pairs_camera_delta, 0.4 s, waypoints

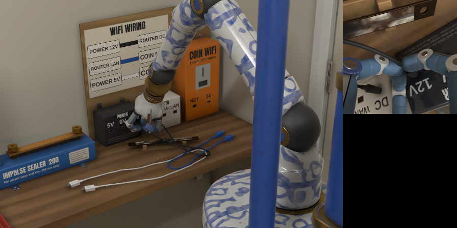R -90 44 1722, -26 64 73, -82 -55 19, 1, tips 0 -4 132, 13 5 132, -8 3 131. Base. Camera 790, -2 -91 -41

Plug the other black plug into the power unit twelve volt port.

position x=-11 y=-6 z=+14 rotation rx=+0.3 ry=+0.1 rz=+0.3 grip=-1 thumb thumb_x=+0 thumb_y=+11 thumb_z=-7 index index_x=-14 index_y=-5 index_z=-9 middle middle_x=+11 middle_y=-5 middle_z=-9
